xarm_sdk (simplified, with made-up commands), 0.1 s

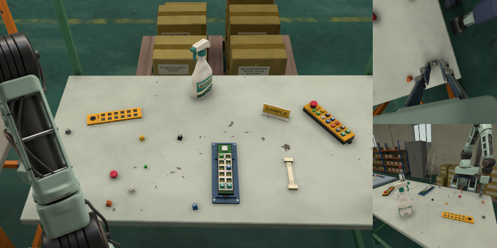R 355 221 28, 0 0 -100, -99 12 0, 29. Base. Camera -329 -241 1085, 68 5 -73, 4 -100 -3
arm.set_servo_cartesian([355.3, 220.9, 28.2, 179.9, 0.2, -96.7])
arm.set_gripper_position(177)
base.move(0.0, 0.0, 0.0)

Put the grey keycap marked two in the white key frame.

arm.set_servo_cartesian([355.3, 221.0, 28.3, 179.9, 0.1, -97.2])
arm.set_gripper_position(54)
